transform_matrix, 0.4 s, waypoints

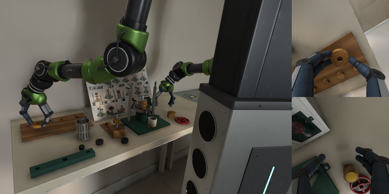R 558 9 877, 14 1 -99, 10 -100 0, 76, tips 0 -47 146, 12 46 147, -12 46 147. L 312 632 878, 0 1 -100, 17 99 0, 41, tips 0 29 145, 12 -29 146, -12 -28 146. Base. Camera -403 313 1242, 93 -18 -31, -17 -98 8
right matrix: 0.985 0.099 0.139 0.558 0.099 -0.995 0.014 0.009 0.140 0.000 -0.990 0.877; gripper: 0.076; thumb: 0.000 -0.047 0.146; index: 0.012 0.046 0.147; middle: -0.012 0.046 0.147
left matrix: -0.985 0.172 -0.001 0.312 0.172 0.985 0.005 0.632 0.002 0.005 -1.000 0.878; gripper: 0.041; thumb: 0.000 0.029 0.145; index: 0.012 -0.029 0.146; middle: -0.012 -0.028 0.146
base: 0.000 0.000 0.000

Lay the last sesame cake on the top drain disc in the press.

right matrix: 0.985 0.099 0.139 0.558 0.098 -0.995 0.015 0.008 0.140 -0.001 -0.990 0.877; index: 0.012 0.047 0.147; middle: -0.012 0.047 0.147
left matrix: -0.978 0.207 0.001 0.370 0.207 0.978 0.002 0.490 0.000 0.002 -1.000 0.944; gripper: 0.026; thumb: 0.000 0.025 0.144; index: 0.012 -0.025 0.146; middle: -0.012 -0.026 0.145
